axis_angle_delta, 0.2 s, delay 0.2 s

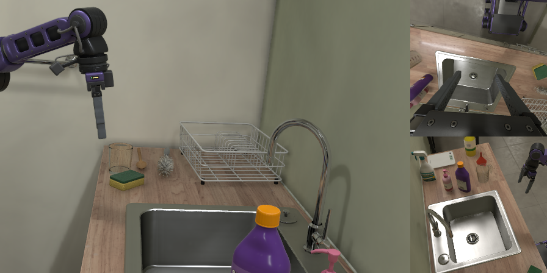R 370 -257 1308, 16 -2 -99, 2 100 -2, 80. Camera 280 -1363 1609, 29 92 -26, 96 -27 10

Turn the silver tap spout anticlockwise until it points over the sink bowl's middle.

position: 9.7 2.6 -1.0; rotation: -0.09 -0.99 -0.13 14.4
